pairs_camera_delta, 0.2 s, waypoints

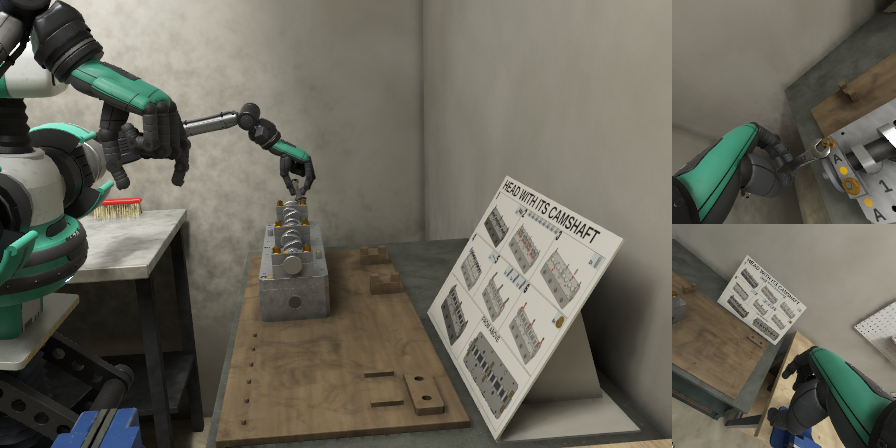R -216 -56 732, 5 97 26, 100 -6 5, 30, tips 15 16 125, 15 78 126, 6 44 74, -10 40 66, -22 39 59. L -97 -87 1606, 5 94 35, -98 12 -18, 8, tips 14 -35 125, 23 -58 125, 6 -58 125, -10 -43 56, -22 -42 51. Base. Camera 1341, -5 -97 -26

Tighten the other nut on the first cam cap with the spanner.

R: position x=+0 y=+0 z=+0 grip=+1 thumb thumb_x=+0 thumb_y=+0 thumb_z=+0 middle middle_x=+0 middle_y=+0 middle_z=+0 ring ring_x=+0 ring_y=+0 ring_z=+0 little little_x=+0 little_y=+0 little_z=+0 | L: position x=+1 y=+0 z=+0 rotation rx=-0.2 ry=+0.9 rz=+0.4 grip=-8 thumb thumb_x=+3 thumb_y=-18 thumb_z=-7 index index_x=-1 index_y=+7 index_z=-3 middle middle_x=+0 middle_y=+9 middle_z=-5 ring ring_x=+0 ring_y=+0 ring_z=+0 little little_x=+0 little_y=+0 little_z=+0 | base forward=+0 left=+0 turn_left=+0.0
